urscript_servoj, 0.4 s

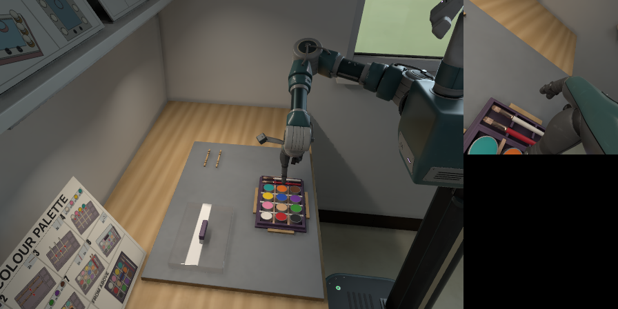R joints 98 28 -118 118 -97 102 1, 410 -128 73, 3 0 -100, -2 -100 0, 96, tips 15 -11 123, 23 105 125, 6 104 125, -10 41 65, -21 39 59. Torso joints 632. Base. Camera 475 836 798, 10 -81 -57, -99 -13 1
servoj([1.7070, 0.4928, -2.0652, 2.0602, -1.6879, 1.7857, 0.0237])
rq_move(0)
set_thumb([0.015, -0.011, 0.123])
set_index([0.023, 0.105, 0.125])
set_middle([0.006, 0.104, 0.125])
set_ring([-0.010, 0.041, 0.065])
set_little([-0.021, 0.039, 0.059])
set_torso([0.632])
set_base([0.000, 0.000, 0.0000])

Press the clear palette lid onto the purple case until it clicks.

servoj([1.7496, 0.4432, -2.0410, 2.0509, -1.7141, 1.7964, -0.1065])
rq_move(84)
set_thumb([0.015, 0.009, 0.125])
set_index([0.023, 0.087, 0.126])
set_middle([0.006, 0.083, 0.125])
set_ring([-0.010, 0.041, 0.066])
set_base([0.000, 0.000, -0.0001])
